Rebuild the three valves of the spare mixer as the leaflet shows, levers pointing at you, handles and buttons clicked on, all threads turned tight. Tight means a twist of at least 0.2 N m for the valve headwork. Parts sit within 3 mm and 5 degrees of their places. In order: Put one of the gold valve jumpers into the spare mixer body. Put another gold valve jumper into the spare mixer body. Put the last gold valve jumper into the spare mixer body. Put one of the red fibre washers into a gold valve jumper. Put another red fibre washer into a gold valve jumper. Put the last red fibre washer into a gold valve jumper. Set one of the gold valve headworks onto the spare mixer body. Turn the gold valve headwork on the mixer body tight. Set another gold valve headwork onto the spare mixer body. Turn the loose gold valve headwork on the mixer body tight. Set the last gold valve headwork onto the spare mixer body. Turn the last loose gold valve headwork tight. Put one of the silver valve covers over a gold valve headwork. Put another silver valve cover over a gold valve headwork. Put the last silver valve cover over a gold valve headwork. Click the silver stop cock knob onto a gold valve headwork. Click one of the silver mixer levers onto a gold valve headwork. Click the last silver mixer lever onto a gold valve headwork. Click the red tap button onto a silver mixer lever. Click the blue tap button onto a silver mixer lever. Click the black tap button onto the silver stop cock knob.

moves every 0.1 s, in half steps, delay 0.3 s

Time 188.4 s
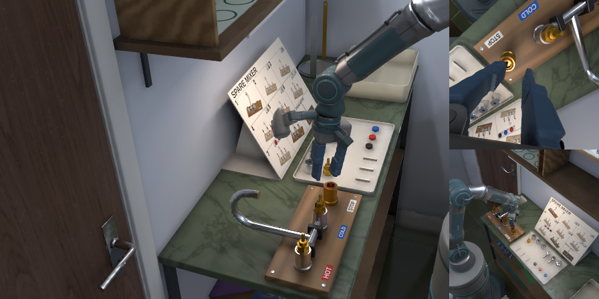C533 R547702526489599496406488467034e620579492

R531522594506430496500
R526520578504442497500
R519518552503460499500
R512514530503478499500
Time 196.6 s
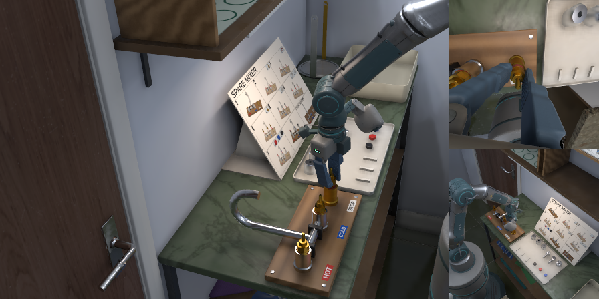C533 R558708527508599508570489571024e616580493

R506502492500580500500
R506502487500604500500
R504502487500622500500
R501502485500628500500
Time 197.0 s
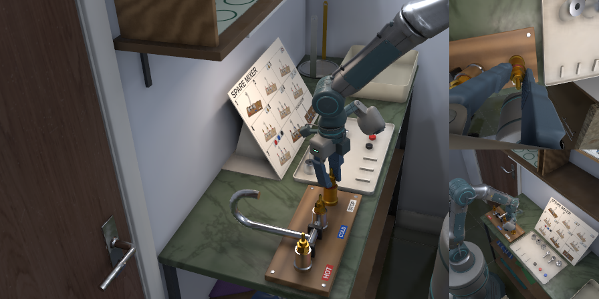C533 R558708527509599507579489560024e616580493

R498500486500628500500
R496500487500628500500
R493500487500628500500
R489500490500628500500
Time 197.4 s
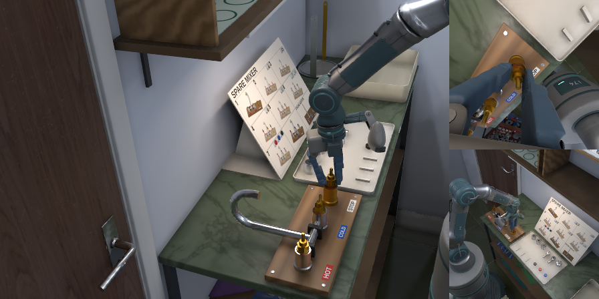C533 R559708525511599498598489487024e615581495

R487500494500628500500
R487500496500630500500
R487500500500630500500
R486500502500628500500
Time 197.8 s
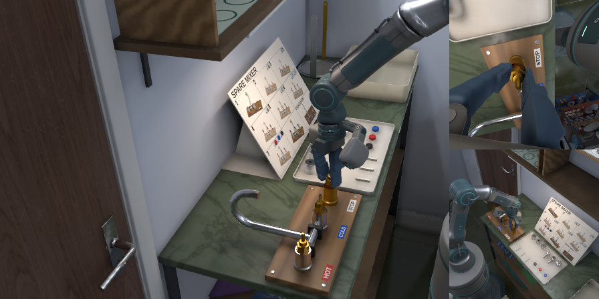C533 R557708522506599490553488416024e615581496

R487500507500628500500
R489500508500628500500
R492500512500628500500
R494498513500628500500
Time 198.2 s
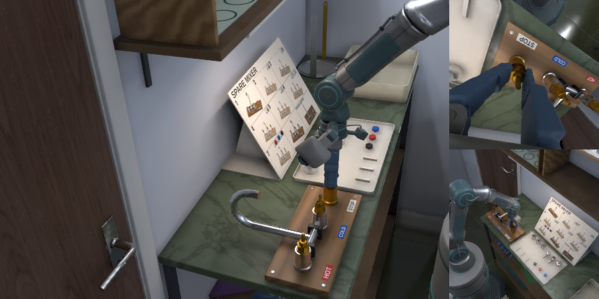C533 R554708522496599489468488406024e617580496

R497498514500626500500
R499498515500622500500
R504498515500620500500
R506498514500620500500
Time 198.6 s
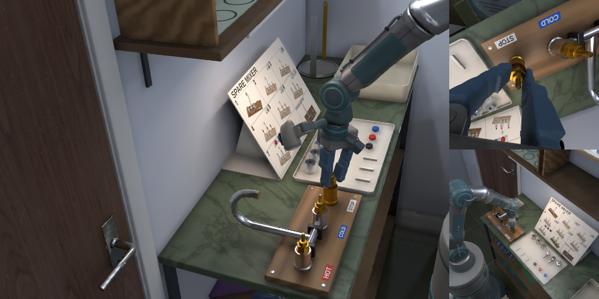C533 R552708524489599495407488466024e619579494

R510498512500622500500
R511498510500622500500
R513498509501622498500
R515498505500624500500
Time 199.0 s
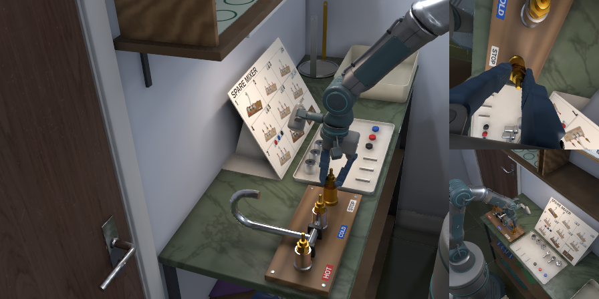C533 R552709527490599505413489547024e620579493

R512498504500592500500
R506498501500546500500
hold
hold
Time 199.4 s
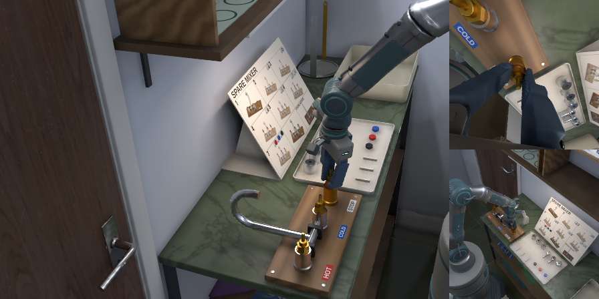C533 R554709528497599511478489597024e619579492

R502498501500498500514
hold
hold
R503498499
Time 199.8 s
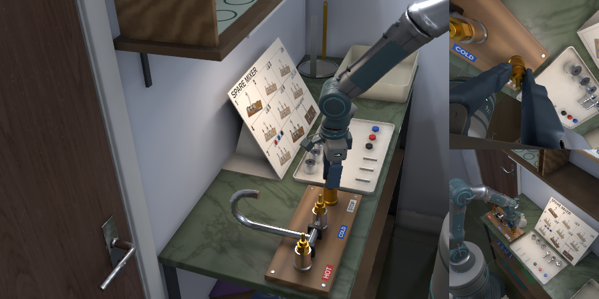C533 R555709528499599511498489599024e618579492

hold
R504498497496500498500
R504498500492500498500
R504498502491500500500
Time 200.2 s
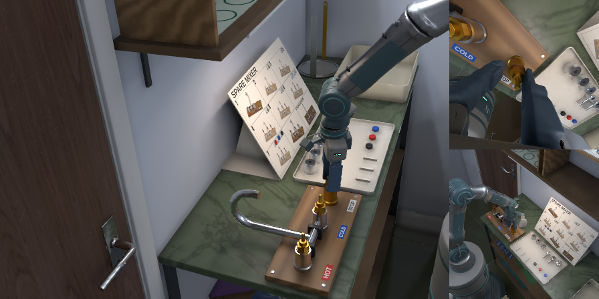C533 R555709529499599511497489599038e618579492

R503498504
R500496504500486500500
R496498503500464500500
R491498500500432500500
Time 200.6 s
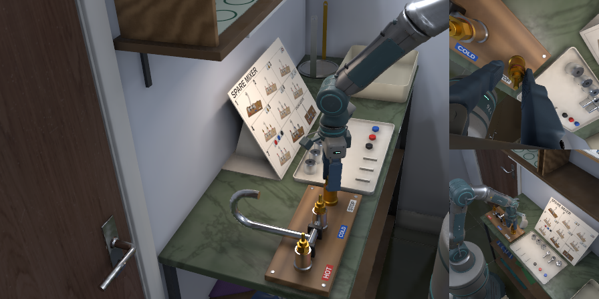C533 R555709529500600507497493600038e617580494

R487498498500406500500
R486496493500388500500
R486496488499382502500
R490498484499380502500
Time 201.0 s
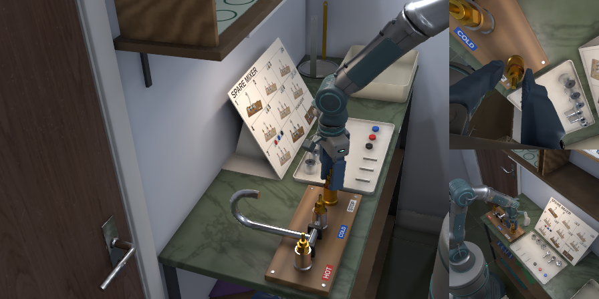C533 R554709529498600506465493594038e617580494

R496498482499378502500
R499498479499378502500
R502496479499378502500
R505498480500380500500
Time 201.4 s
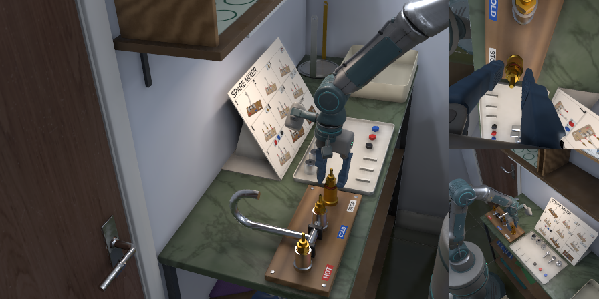C533 R551709527494600503408494539038e617580494

R512498481498380499500
R514498485498378499500
R518496487497378501500
R519496489497378501500
